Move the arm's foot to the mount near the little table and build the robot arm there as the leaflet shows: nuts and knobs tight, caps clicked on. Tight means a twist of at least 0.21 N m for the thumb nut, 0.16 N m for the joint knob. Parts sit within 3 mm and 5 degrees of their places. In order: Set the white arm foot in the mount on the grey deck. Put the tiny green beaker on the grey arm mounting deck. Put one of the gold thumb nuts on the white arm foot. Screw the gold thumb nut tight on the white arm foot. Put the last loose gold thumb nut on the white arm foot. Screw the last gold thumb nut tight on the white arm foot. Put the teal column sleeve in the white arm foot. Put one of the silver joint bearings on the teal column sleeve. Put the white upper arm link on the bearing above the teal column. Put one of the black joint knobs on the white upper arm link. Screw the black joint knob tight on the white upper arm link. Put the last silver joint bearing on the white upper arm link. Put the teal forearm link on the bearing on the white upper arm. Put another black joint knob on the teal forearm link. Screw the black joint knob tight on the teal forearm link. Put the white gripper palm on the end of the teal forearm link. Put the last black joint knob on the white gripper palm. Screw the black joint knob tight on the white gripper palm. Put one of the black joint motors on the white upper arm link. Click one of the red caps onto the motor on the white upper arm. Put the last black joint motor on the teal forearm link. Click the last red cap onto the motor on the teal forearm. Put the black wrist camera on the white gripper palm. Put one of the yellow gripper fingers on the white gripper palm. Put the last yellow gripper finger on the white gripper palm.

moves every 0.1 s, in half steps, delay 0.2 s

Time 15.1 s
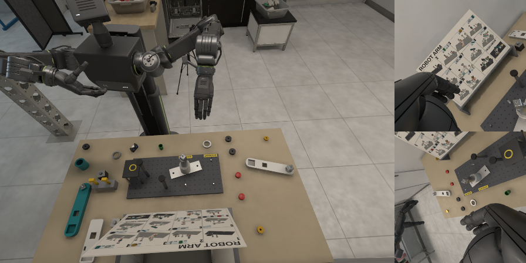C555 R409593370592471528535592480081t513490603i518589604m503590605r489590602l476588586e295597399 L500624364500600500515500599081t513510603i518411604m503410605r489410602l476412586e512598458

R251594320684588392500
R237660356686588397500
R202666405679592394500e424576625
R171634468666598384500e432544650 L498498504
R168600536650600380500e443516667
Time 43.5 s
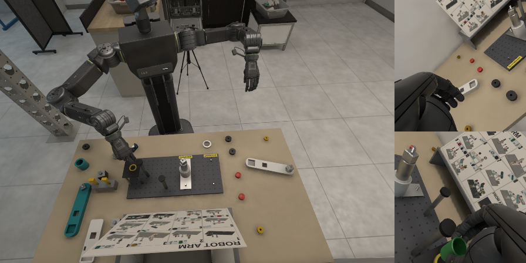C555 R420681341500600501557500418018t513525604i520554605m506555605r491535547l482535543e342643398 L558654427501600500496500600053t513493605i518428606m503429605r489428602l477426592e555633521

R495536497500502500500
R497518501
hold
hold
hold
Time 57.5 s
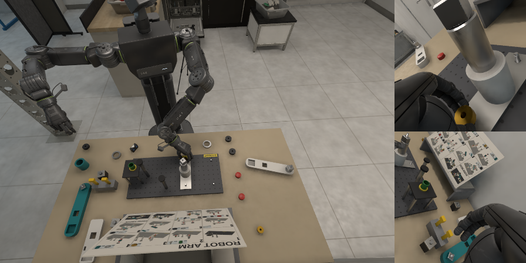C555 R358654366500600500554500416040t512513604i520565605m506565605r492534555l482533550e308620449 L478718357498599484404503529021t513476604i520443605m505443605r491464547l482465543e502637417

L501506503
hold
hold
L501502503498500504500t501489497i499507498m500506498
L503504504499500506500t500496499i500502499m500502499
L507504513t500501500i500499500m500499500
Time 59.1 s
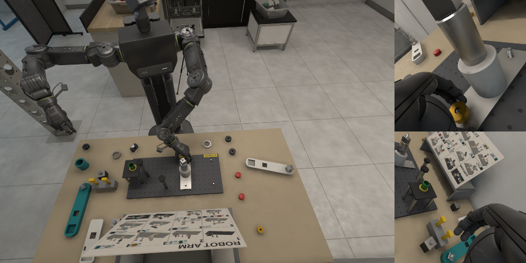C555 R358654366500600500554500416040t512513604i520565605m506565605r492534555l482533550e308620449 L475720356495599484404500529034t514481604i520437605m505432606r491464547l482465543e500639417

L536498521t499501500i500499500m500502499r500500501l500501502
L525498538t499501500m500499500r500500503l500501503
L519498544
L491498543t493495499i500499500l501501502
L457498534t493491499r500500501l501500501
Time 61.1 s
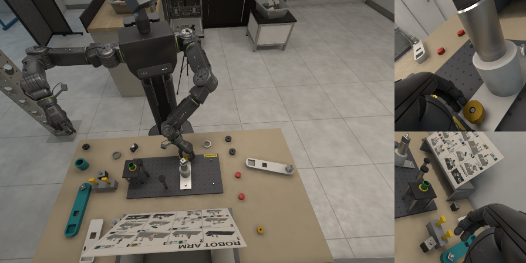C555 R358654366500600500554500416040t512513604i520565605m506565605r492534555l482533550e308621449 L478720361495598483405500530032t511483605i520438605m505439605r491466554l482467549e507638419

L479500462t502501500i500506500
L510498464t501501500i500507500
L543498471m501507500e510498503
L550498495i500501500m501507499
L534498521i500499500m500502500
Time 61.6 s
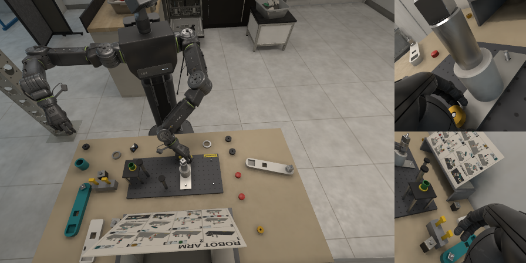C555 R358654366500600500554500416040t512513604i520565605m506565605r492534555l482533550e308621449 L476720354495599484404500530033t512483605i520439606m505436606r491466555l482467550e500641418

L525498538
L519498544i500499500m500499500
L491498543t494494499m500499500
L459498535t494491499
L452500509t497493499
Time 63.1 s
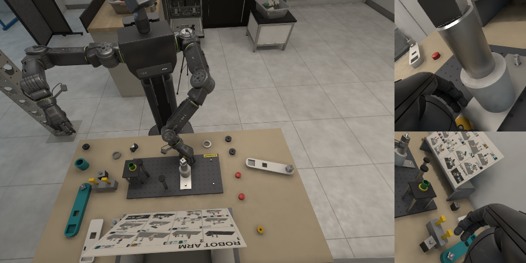C555 R358654366500600500553500416040t512513604i520565605m506565605r492534555l482533550e308620449 L481720355495598483405500530035t517487605i520439605m505440605r491467555l482467550e504639418

L517498518t494490499
Lt496488499
Lt499491499
hold
Lt502497499
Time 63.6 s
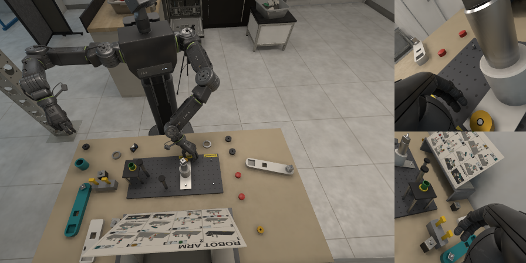C555 R358654366500600500554500416040t512513604i520565605m506565605r492534555l482533550e308620449 L484720360495598483405500530031t510482604i520438605m505439605r491467555l482467550e509638420

Lt502499500
L495498504t503500500
L468500513t503501501
L440500518t504502501
L444500502
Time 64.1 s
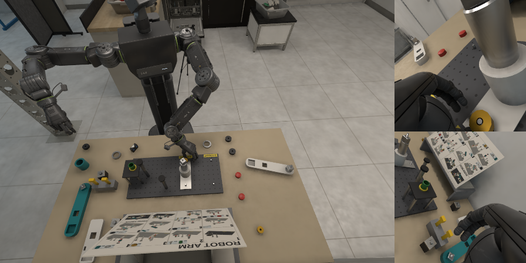C555 R358654366500600500554500416040t512513604i520565605m506565605r492534555l482533550e308620449 L483720360495598483405500530028t510479604i520438605m505439605r491467555l482467550e509638420

L466498482t501503500
L477498467
L481498463t499502500i500508500
L511498463i500508500
L543500471i500506499m501507499
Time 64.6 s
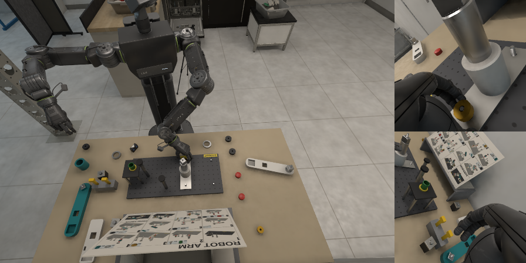C555 R358654366500600500554500416040t512513604i520565605m506565605r492534555l482533550e308620449 L476720358495598483404500529036t513482604i520434605m505433606r491467555l482467550e503640418

L550498495i500501500m501508499
L535498523i500498500m500502500
L525498538
L520498543m500499500
L489498542t494494499m500499500
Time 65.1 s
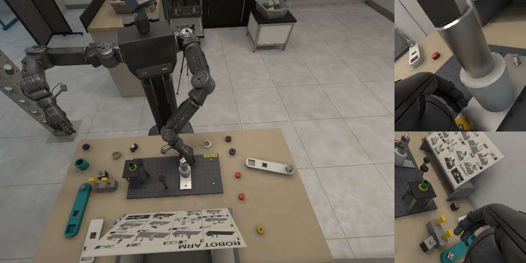C555 R358654366500600500553500416040t512513604i520565605m506565605r492534555l482533550e308620449 L481720355495598483405500530035t516487605i520439605m505440605r491467555l482467550e504641419

L459500535t494491499e479498493
L452500509t497493499
L468500483t500499500
L477498467t502501500
L481498463i500507499
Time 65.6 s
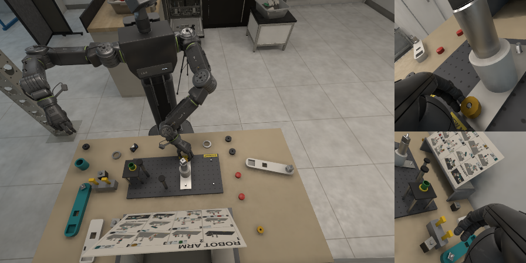C555 R358654366500600500554500416040t512513604i520565605m506565605r492534555l482533550e308620449 L477720361495598483404500529032t511481604i520434606m505439605r491467555l482467550e506640419

L511498463i500507499
L543500471i500506499m501507499
L548500496i500501500m500507498
L535498523i500499501m500502500
L525498538m500499500e535482507
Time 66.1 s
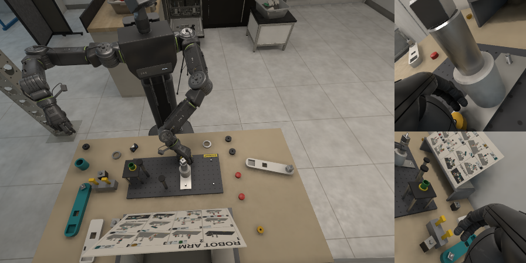C555 R358655366500600500554500416040t512513604i520565605m506565605r492534555l482533550e308620449 L478721353495599484404500530031t513483604i520440605m505438605r491467555l482467550e501642418

L520498543t496498500i500499500
L489498542t493494500
L459498535t494491499
L452498509
L468500483t501499500
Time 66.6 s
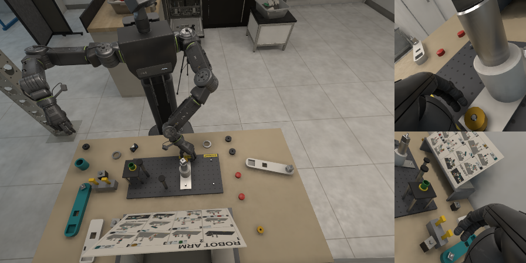C555 R358654366500600500554500416040t512513604i520565605m506565605r492534555l482533550e308620449 L481720360495598483405500530034t512485605i520439605m505438605r491467555l482467550e508639419

L477500467
L481500463i500506500
L511498463i500507500
L543500471i500506500m500507500
L548498494i500501500m500507499e526492502
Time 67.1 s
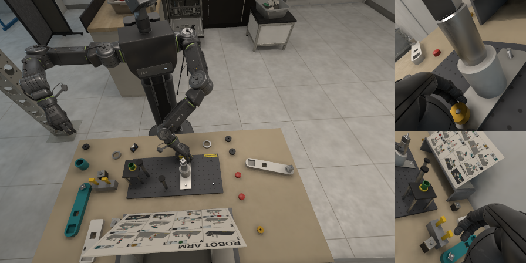C555 R358654366500600500554500416040t512513604i520565605m506565605r492534555l482533550e308620449 L475720355495599484404500529034t512483605i520438605m505433606r491467555l482467550e501642418

L533498522i500499500m500502500
L525498538
L520498543m500499500
L491498543t494494499
L459498535t494491499
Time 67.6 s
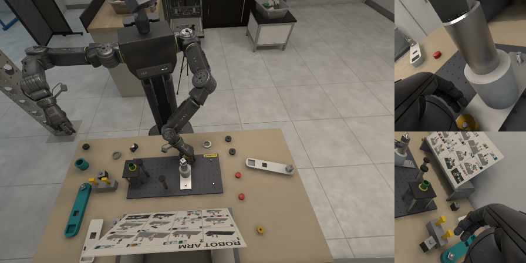C555 R358654366500600500553500416040t512513604i520565605m506565605r492534555l482533550e308620449 L481720357495598483405500530037t517489605i520439605m505439605r491467555l482467550e506640419

L452498509
L466500482t500499500
L477500467t501501500
L481500463t502502500i500506499
L511498463i500507499e480504496
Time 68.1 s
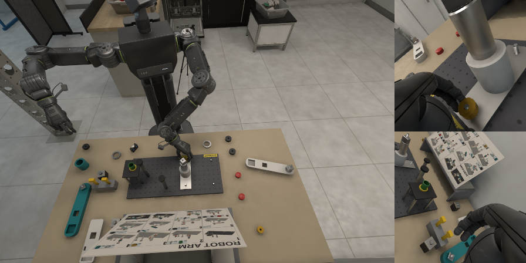C555 R358654366500600500554500416040t512513604i520565605m506565605r492534555l482533550e308620449 L476720359495598483404500529034t511481604i520433606m505438605r491467555l482467550e504640419

L544500469i500506499m501507499e508498502
L548498494i500501500m501507499
L533498522i500499500m500502500
L524498540
L519498544t497497500m500499500
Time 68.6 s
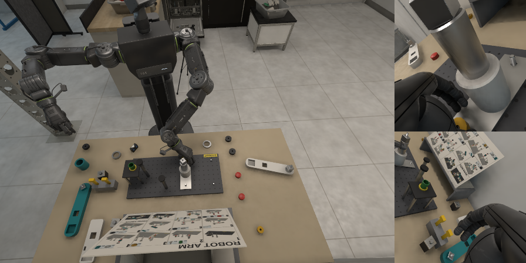C555 R358655366500600500553500416040t512513604i520565605m506565605r492534555l482533550e308620449 L480721354495598483405500530032t514484604i520440605m506439605r491467555l482467550e503641418

L489498542t494494499m500499500
L457498534t494491499
L452500509
L468500483t500499500e460506490
L478500465i500503500
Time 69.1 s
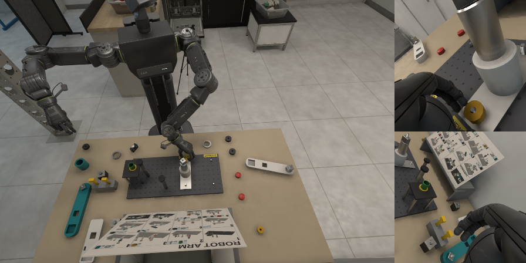C555 R358654366500600500554500416040t512513604i520565605m506565605r492534555l482533550e308620449 L478720361495598483405500530031t512482604i520438605m505439605r491467555l482467550e507640419

L477498463500498500500t501501500i501506500
L487500477500490500500i500508500
L503500495499480502500t501501500m501506499
L520502509499472502500i500502500m501510499e487496495
L526502514500470500500i500499500m501511498e487488495
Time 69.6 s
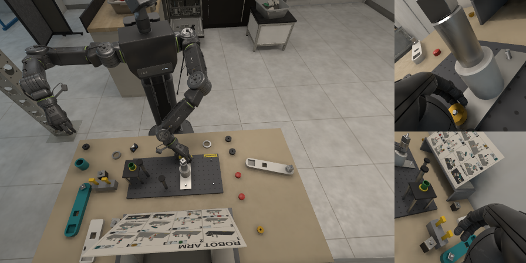C555 R358654366500600500554500416040t512513604i520565605m506565605r492534555l482533550e308620449 L475721356496599484403500526035t512482604i520439605m505431606r491467555l482467550e499641418

L522502514500476500500m500510498e487490495
Lm499507498
Li500499500
hold
Lm499500500
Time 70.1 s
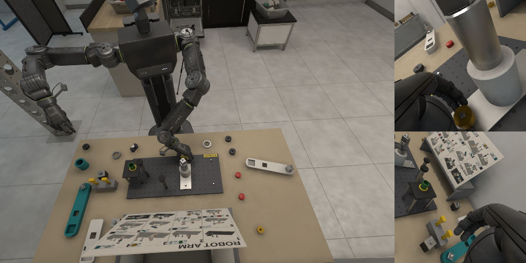C555 R358654366500600500554500416040t512513604i520565605m506565605r492534555l482533550e308620449 L478721357498598483400500510030t513483604i520439605m506442604r491467555l482467550e497640417

hold
Lt500495500i500506500m500499501
L504498502t500490500i500511500m500498501
Lt500497500i500502500m500501501
Lt501490498i499503499m500506499r500499499l500500498
L504498502500506500500t502480494i498507497m500510497r500500497
L504498502500518500500t502476492i498510497m500511496l501500498
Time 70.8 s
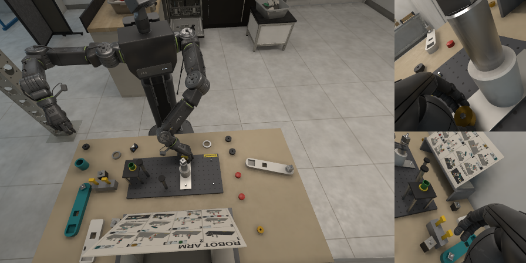C555 R358654366500600500554500416040t512513604i520565605m506565605r492534555l482533550e308620449 L478721357499599483400500510024t513479605i520444606m505442605r491467555l482467550e498640417

L504498502500526500500i499509497r500500498l501500498
L504498502500532500500t501475491i499511497m500512496r500500498
L504498502499534502500m500511496r500500498l500500498
L504498502500534500500r500500498l500500498
L504498502500534500500
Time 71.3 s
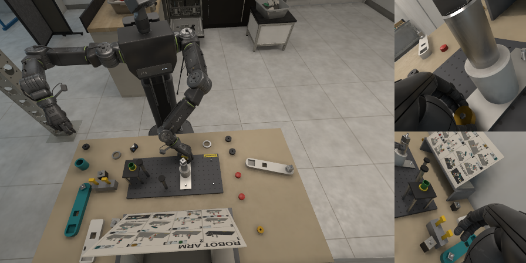C555 R358654366500600500554500416040t512513604i520565605m506565605r492534555l482533550e308620449 L478721357497599483402500522021t515478604i519445605m505445604r492466552l482467547e500639417

L504498502500536500500t498475490r500500498l500499498
L502498501499536502500
L502498501499536502500e534504509
L502498501500536500500m500509497r500499499l500499499e538516513
L502498501500534500500
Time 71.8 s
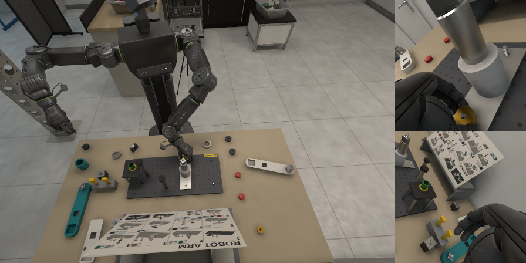C555 R358654366500600500554500416040t512513604i520565605m506565605r492534555l482533550e308620449 L479721357492599485411500545020t515478604i519444605m505446604r492466549l482466544e506636419

L502498501497534501500t497476491r500499499l500499499e534512513
L502498501497536501500e538512518
L502498501499532502500
L502498501500524500500t495476491r500499499
L500498500500518500500
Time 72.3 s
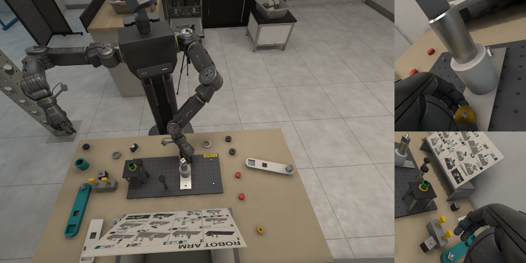C555 R358654366500600500554500416040t512513604i520565605m506565605r492534555l482533550e308620449 L479721357489599487425500566020t516478604i520444605m505447605r492465548l482465543e514638422

L500498500500514500500
L500498500499512502500
L500498500499512502500
L500498500499516502500
L500498500500524500500t494476491r500499500
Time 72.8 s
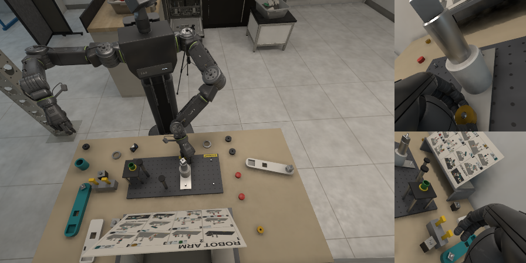C555 R358654366500600500554500416040t512513604i520565605m506565605r492534555l482533550e308620449 L479721357487599489435500576020t516478604i519444605m505447604r492465547l482465543e518639423

L500498500500526500500
L500498500500524500500
L500498500499518502500
L500498500499516502500t493476491
L500498500500514500500
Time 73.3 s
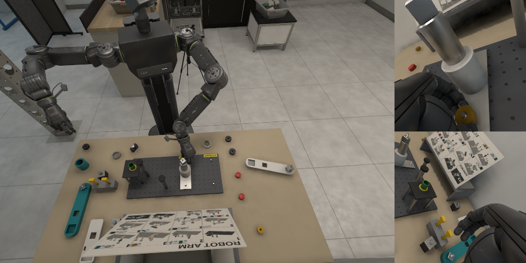C555 R358654366500600500554500416040t512513604i520565605m506565605r492534555l482533550e308620449 L479721357486599491445500584020t515478604i519444605m505447604r492464547l482465543e520638424

L499498502500514500500
L499498502500516500500t492476491
L500498500499524502500
L500498500499526502500
L499498502499524502500t492475490i500511496m500507497
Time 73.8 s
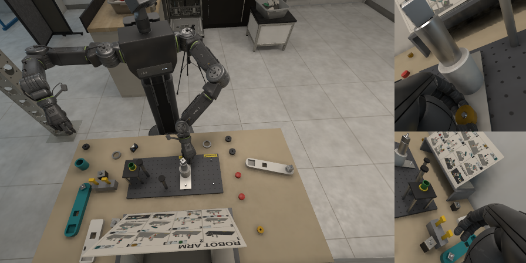C555 R358654366500600500554500416040t512513604i520565605m506565605r492534555l482533550e308620449 L479721357485599492454500589020t515478604i519444605m505447604r492464547l482465543e522637425

L496498500500518500500t501478492i499512496
L493498501500514500500t512481494i498514496m500509496
L492496502500514500500t513487496m500508497
L491496504499514502500
Lt512489497i498514496m500507498
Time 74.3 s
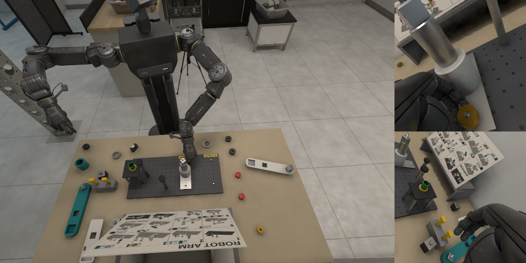C555 R359654365500600500554500416040t512513604i520565605m506565605r492534555l482533550e308620449 L480721357484599494467500594001t501463599i520446605m505452603r492464547l482465543e524636426

Lt510494499
Lt509496499i499513496
Lt509501502i499510497m499505498
Lt509504503i499508498m499503499
Lt508507504i499506498m499502499
L498498504500500500500t509509504i500505498m500501499
Lr500501501l500501501
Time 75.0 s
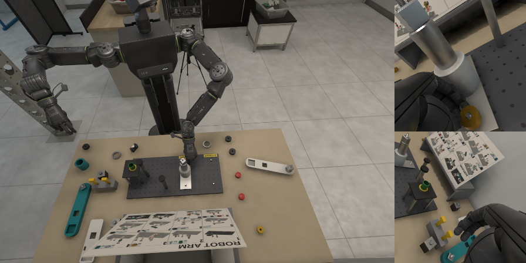C555 R358654366500600500554500416040t512513604i520565605m506565605r492534555l482533550e308620449 L480721357484598495472501596000t504458599i520447606m505452605r492464547l482465543e525636427

Lt509507504i499506499m500503499
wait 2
Lt508506503m500502499r499500501l501500501
Lt508511504i500500499m500496500r499500502l501501502
Lt506519504i500492499m500489500r500501503l500501503
Lt506523504i500489499m500485500r500501506l501502503
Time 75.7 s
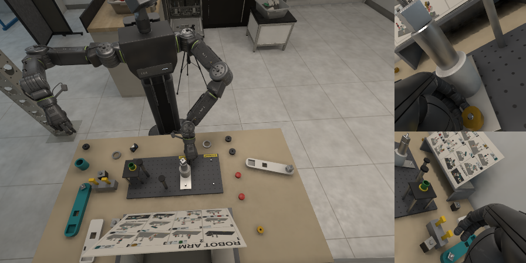C555 R358654366500600500554500416040t512513604i520565605m506565605r492534555l482533550e308620449 L481721356484599494472501596000t505461600i520448606m505452605r492465548l482466544e525636427

Lt507526504i500489500l501502503
Lt508529505l501501502
Lt511521502i501495500
Lt504505501i501496500r500500501
Lt500496500l500499501
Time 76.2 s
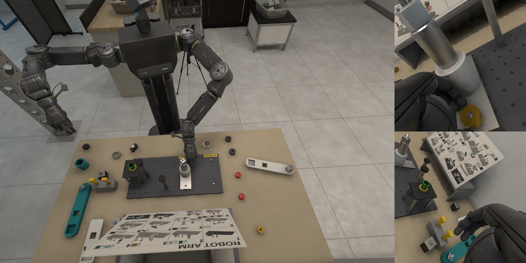C555 R358654366500600500554500416040t512513604i520565605m506565605r492534555l482533550e308620449 L480721357484598494472501596034t511484604i519438605m505437605r491466554l483468548e525636427

Lt498493500
Lt498495500
Li502496500
L498500499502496501500
L495500502502484501500i502495501
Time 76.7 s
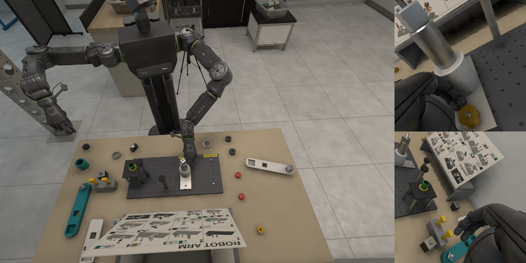C555 R358654366500600500554500416040t512513604i520565605m506565605r492534555l482533550e308620449 L480721357484598494472501596036t513486605i519437605m505436605r491466555l482467550e525636427

L490500502502472501500
L492500502502462501500
L494500503502458501500
L498500504503454499500e473512488
L500500504503454499500i500500499
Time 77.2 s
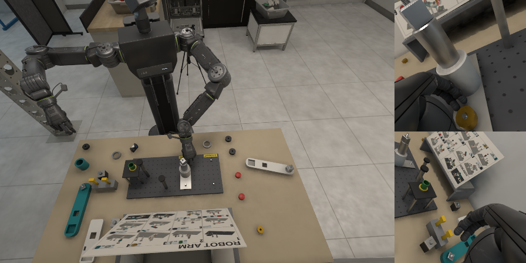C555 R358654366500600500554500416040t512513604i520565605m506565605r492534555l482533550e308620449 L479721357484598492457501590037t513485605i521434606m505436605r491466555l482467550e523638426

L500500504500454500500i499503499
L500500504500456500500e466510484
L500500504500456500500i499502500
L501500503500456500500
L498500504500454500500
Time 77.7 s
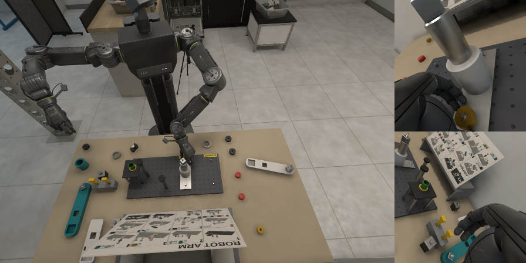C555 R358654366500600500554500416040t512513604i520565605m506565605r492534555l482533550e308620449 L479721357487598488430500571037t513485605i520435605m505436605r491466555l482467550e518641424

L501500503500454500500
L498500504500456500500e459512487
L500500504500456500500e456504485
L500500504500456500500m500500501e452496484
L501500503500454500500e449494484
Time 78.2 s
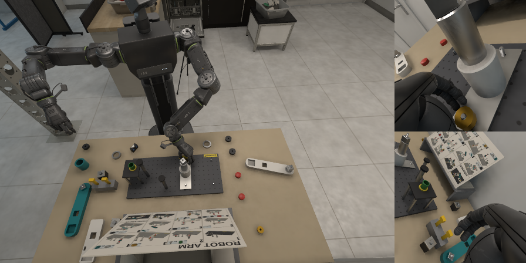C555 R358654366500600500554500416040t512513604i520565605m506565605r492534555l482533550e308620449 L479721357491598484411499545036t513485605i520436605m505436605r491466555l482467550e511643421

L501500503500454500500e442488481
L499500502500460500500e447484485
L499500502500474500500
hold
hold
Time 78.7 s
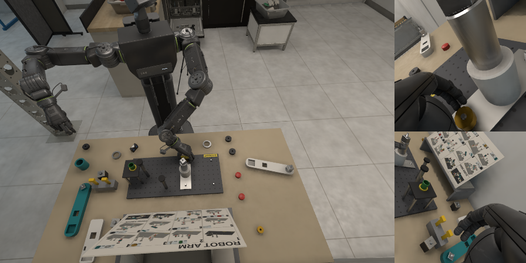C555 R358654366500600500554500416040t512513604i520565605m506565605r492534555l482533550e308620449 L479721357497598482401500515036t513485605i520436605m506436605r491466555l482467550e501641418

hold
hold
L501500503t500499500i500501500m499501500
Lt500493500i500507500m500507500
Lt500488500i500512500m500512500
Lt500490500i500510500m500509500
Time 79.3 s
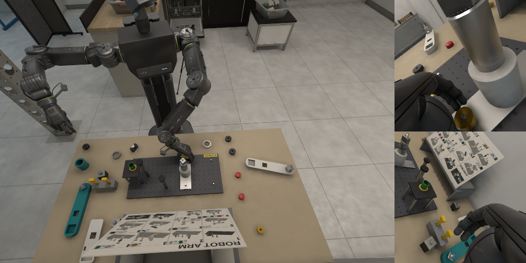C555 R358654366500600500554500416040t512513604i520565605m506565605r492534555l482533550e308620449 L479721357498598482401500511035t513485605i520437605m505437605r491466555l482467550e499640417

Lt500493498i499501499m500502499r500500499
L502502501t502485495i499503498m499504497r500500497l500500498
Lt503476491i498508496m499508495
Li499509497l501500498
Lt503476491i499512497m500511496r500500498l501499498
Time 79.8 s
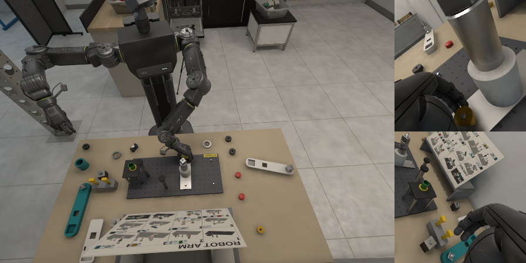C555 R358654366500600500554500416040t512513604i520565605m506565605r492534555l482533550e308620449 L478721357497598482401500511022t512478604i520444605m505444605r491466554l482467549e499640417

L504498502500506500500r500500498
L504498502500518500500r500500498l500500498
L504500502500528500500r500500498l500500498
L504500502500532500500
L504498502500534500500r500500498l500500498
L504498502500534500500e521482502
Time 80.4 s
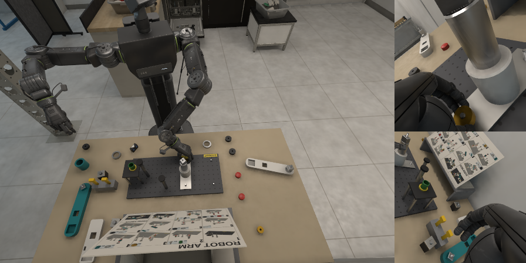C555 R358654366500600500554500416040t512513604i520565605m506565605r492534555l482533550e308620449 L478721357496598483402500519020t513477604i520445605m505445604r492466551l482467545e501640418

L503498499500534500500
L503498499500534500500t498476491m500508497r500499499l500499499
L502498501499536502500
L502498501499536502500e536500513
L502498501499530502500t495476491r500499499l500499500
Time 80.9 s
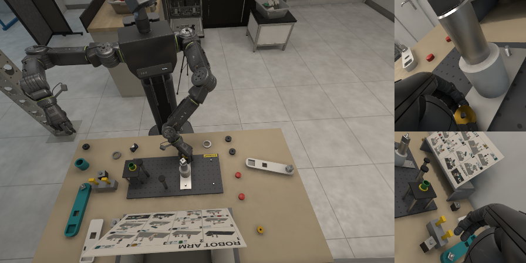C555 R358654366500600500554500416040t512513604i520565605m506565605r492534555l482533550e308620449 L479721357492599484409500542019t517477604i520445605m505446604r492466548l482466543e506637418

L500498500500522500500e526512511
L500498500500516500500
L500498500500514500500t492476491r500499499
L501498503500498500500
Le491498495
